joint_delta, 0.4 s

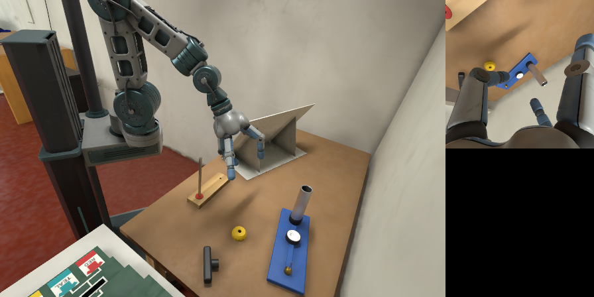R joints 81 -56 -13 147 12 15 14, 366 -369 974, 38 -40 -83, 59 -59 55, 67, tips 0 -40 158, 124 0 138, 0 45 158, -124 0 138. Torso joints 587. Base. Camera 34 -854 1372, 38 75 -54, 91 -41 8

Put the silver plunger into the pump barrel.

R733170504447533629086482t500507499i500500500m500488499r500500500 B500500500
